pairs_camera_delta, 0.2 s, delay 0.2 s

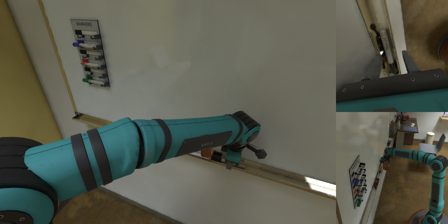R 258 201 684, 11 68 72, -37 70 -61, 51. Camera 1432, 1 -86 -52

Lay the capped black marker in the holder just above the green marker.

position x=+1 y=+23 z=+19
